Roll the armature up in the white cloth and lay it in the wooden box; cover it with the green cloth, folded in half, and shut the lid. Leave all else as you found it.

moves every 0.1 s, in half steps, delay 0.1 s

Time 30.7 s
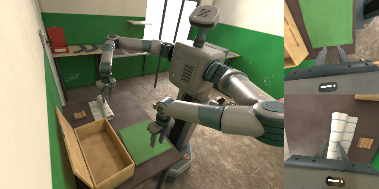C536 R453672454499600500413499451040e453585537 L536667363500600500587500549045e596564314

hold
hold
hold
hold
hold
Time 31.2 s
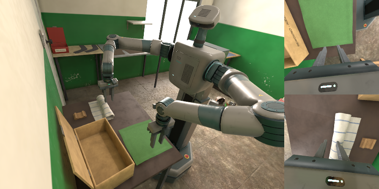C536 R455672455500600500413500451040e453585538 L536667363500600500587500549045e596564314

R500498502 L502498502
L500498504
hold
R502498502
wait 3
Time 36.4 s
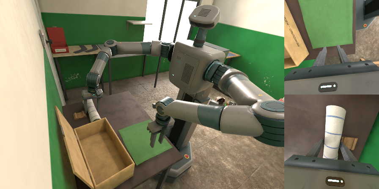C536 R426687439488599493414486451055e451593523 L536667364500600500587500549045e595564314

R504498500500500500490
R504498500498500500490
R504498500498500500490
hold
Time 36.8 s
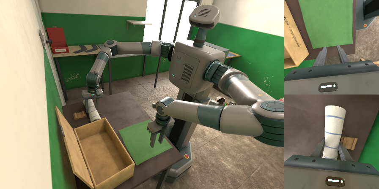C536 R426687439488599493414486452055e451593523 L536667364500600500587500549045e595564314

R504490500
R504482500
R502464500
R502450500
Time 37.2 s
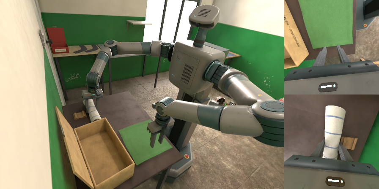C536 R427686439489599493414487451055e451592523 L536667363500600500587500549045e596564314

R500446500500500502500
R504448502
R504462502
hold
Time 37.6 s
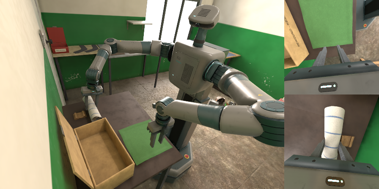C536 R426678439488599493414486451055e451589525 L536667364500600500587500549045e596564314

R502488500
hold
hold
hold
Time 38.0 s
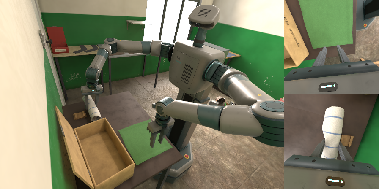C536 R426678439488599493414486451055e451589525 L536667363500600500587500549045e596564314

hold
hold
hold
hold
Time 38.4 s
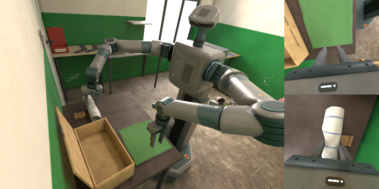C536 R426678439488599493414486451055e451589525 L536667364500600500587500549045e596564314

hold
R504476500
R504460500498500502500
R502430500498500504500e499464508
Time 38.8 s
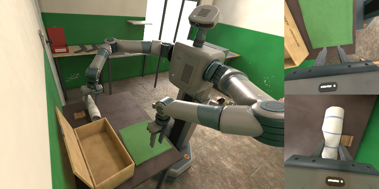C536 R426676439488599493414486451055e451588525 L536667364500600500587500549045e596564314

R502404500495500506500e499454510
R505382494495500508500e501442510
R511374485495500508500e502442502
R524386460495498508500e500448474
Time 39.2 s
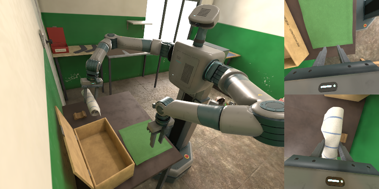C536 R426659438484598491414481452055e451578528 L536667364500600500587500549045e596564314

R534406431e499458444
R547440404497496506500e498476411
R552466390497496506500e501486398
R557484385495496506500e506494392
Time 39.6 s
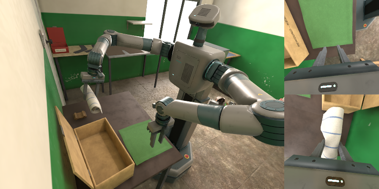C536 R433647423481598489416478450055e451573515 L536667364500600500587500549045e595563314

R556490387e510502386
R554490386496496504500e516500387
R556490387496496504500e520504387
R556490387495496506500e526502386
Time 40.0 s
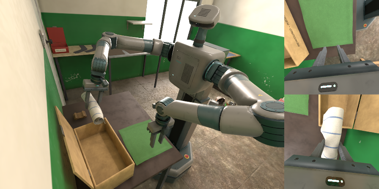C536 R442648402479597487417476449055e453573495 L536667363500600500587500549045e596564314

R556490387495496506500e532500384
R554492386e538506389
R554492388496496504500e544506386
R554490388496496504500e550506388
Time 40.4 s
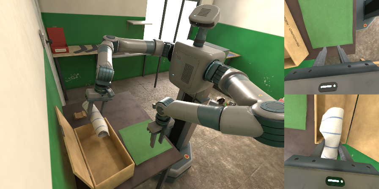C536 R450648383477596486419473448055e458573480 L536667363500600500587500549045e595563314

R556490389496496504500e556510393
R554496390496496504500e562514393
R546508396e565522397 Le498502500
R525534420e558538417 Le498502500
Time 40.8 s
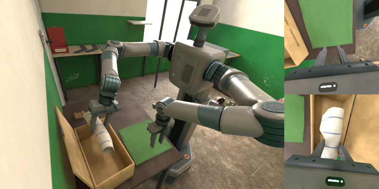C536 R461649359476596484421471446055e470575455 L536667363500600500587500549045e595563314

R505564446498498500500e544552438
R486584473500498498500
R479590484500500496500
R483588492503500494500
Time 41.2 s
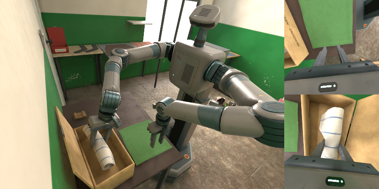C536 R459664351477596485421473446055e477585446 L536667363500600500587500549045e595563314

R492580497503500494500
R504566502503500494500
R513552511505500492500
R522536518505500492500
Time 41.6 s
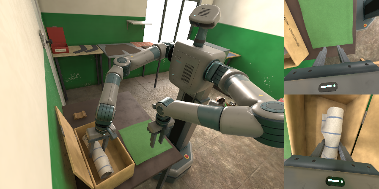C536 R459679351482598487420478445055e481595443 L536667363500600500587500549045e595563314

R528522523505500492500
R528512523505500492500
R522506518
R513498511502500496500
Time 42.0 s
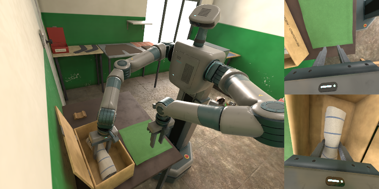C536 R463684353486599490419483444055e481598443 L536667363500600500587500549045e595563314

hold
hold
hold
R502502504500500500521
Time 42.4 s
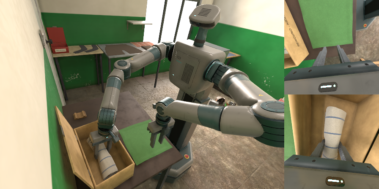C536 R464684354487599491419484444055e481598443 L536667363500600500587500549045e595563314

R504502502
hold
R502498504
R500486504
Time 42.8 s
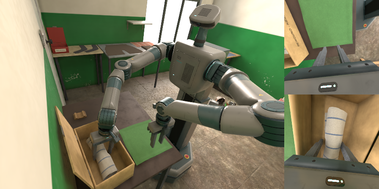C536 R464684354487599491419484444076e482599443 L536667363500600500587500549045e595563314

R500468504498500502500
R500438504498500504500
R500410504495500506500
R502388504495500506500
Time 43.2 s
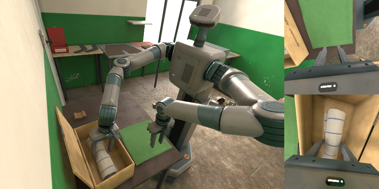C536 R464675354485598489419482444076e479593445 L536667363500600500587500549045e595563314

R503380510495500506495
R513386531
R529404557500500502491
R544438586502500496500
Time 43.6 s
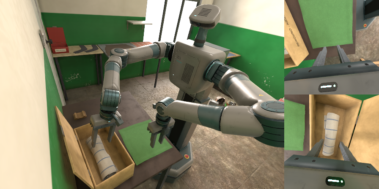C536 R466655358482597487420478445063e473580452 L536667363500600500587500549045e595563314

R557470605505500492492
R562492616507500489500
R566500618509500489494
R568506619509500489500
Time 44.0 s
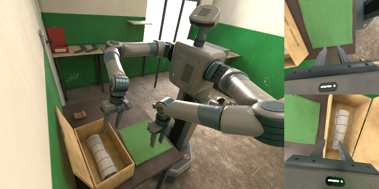C536 R476652377486598490419483444049e464576466 L536667363500600500587500549045e595563314

R570512615509502489496
R575524609509504487500
R581538600509506487500
R584554588509508487500e490534521
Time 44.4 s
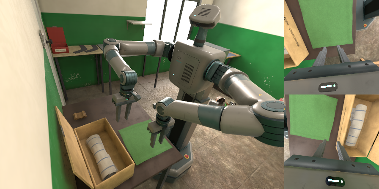C536 R490655396492600494417490445045e459578476 L536667363500600500587500549045e595563314

R586566576509508489500e495538510
R582570566507508491500e500550502
R575566557507508491500e502554498
R558550543505506492500e502540498
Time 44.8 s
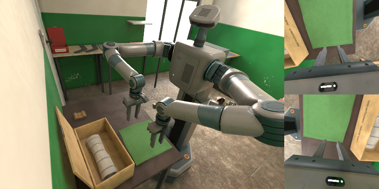C536 R504667408498600498414497449045e458585477 L536667363500600500587500549045e595563314

R540534530503506494500e502526498
R521516516e502514498
R509506509e500508502
Re500506502
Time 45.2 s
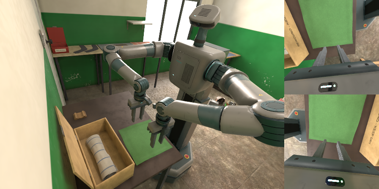C536 R509672411500600500412500452045e458588477 L536667363500600500587500549045e595563314

hold
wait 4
R500498504
hold
hold
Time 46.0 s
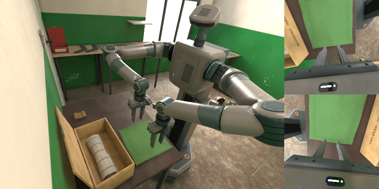C536 R509672411500600500412500452045e458589478 L536667363500600500587500549045e595563314

hold
R502508502 L500512502
R500518502 L500530502
R500540502 L502560502
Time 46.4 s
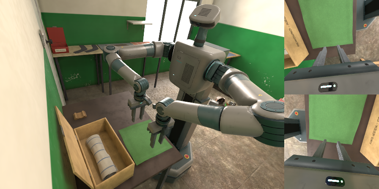C536 R509673411500600500412500452045e458590478 L536669363500600500587500549045e595565314

R500556502 L500584502
R502568502 L502592502
R500568502 L500582502e492574495
R500554502e504530500 L502558502e498562498
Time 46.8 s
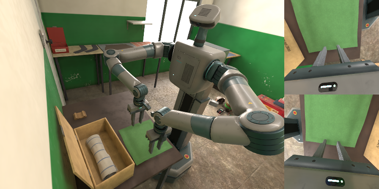C536 R509685411500600500413500452045e459597477 L536684363501600500587499549045e591576314

R502536502e504522498 L502536502
Re502512500
R502506504500500500490 L500506502500500502490
R500506502
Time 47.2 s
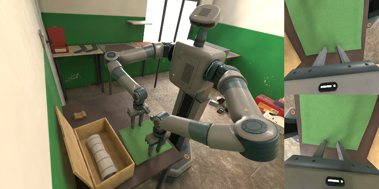C536 R509689411500600500413500451035e460600477 L536689363500600500587500549035e592581314

R498506502500500500490 L500506500500500500490
R498506500500500500490 L498506500
R496506502500500500492 L498506500500500500492
hold
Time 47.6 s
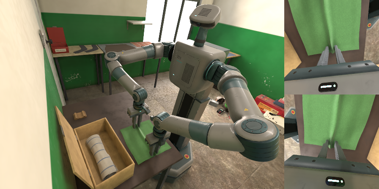C536 R509689411500600500413500451019e460600477 L536689363500600500587500549018e592581314

R496506500500500500490 L498506500500500500491
L496506498
R496506500500500500495
R496506500500500500495 L496506498
